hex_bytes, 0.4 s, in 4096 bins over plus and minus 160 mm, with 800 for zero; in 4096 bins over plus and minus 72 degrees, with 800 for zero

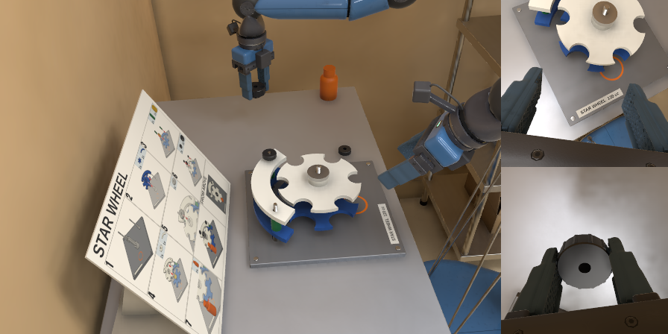R -30 646 1062, 0 100 0, 73 0 68, 46. L 215 548 634, -54 77 34, 55 2 84, 80. Base. Camera 1611, -4 65 76, 100 7 0

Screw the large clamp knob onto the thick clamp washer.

70A7B07D47FF7FF7A39CF800800800800800800267800800800
